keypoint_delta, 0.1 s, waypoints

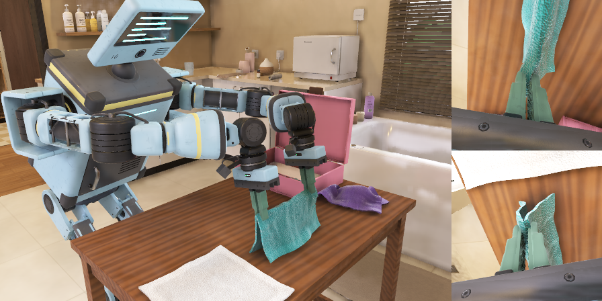R 77 445 844, 14 98 -17, -67 22 71, 6. L 227 447 995, 15 97 -16, -68 22 70, 5. Base. Camera 1287, -1 31 95, 100 3 0

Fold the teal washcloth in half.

R488493513514493486508499492 L487492513515497484508496491 B500501500
